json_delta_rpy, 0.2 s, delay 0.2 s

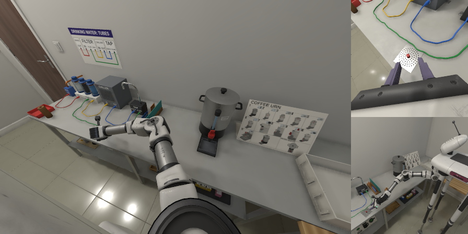R 575 690 86, 42 60 -68, 82 -57 0, 45. Base. Camera 248 29 715, 69 26 -68, 35 -94 0

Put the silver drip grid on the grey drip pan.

{"arm": {"position": {"x": 0.2, "y": 0.5, "z": -0.2}, "rotation": {"roll": 0.0, "pitch": 0.0, "yaw": 0.2}}}
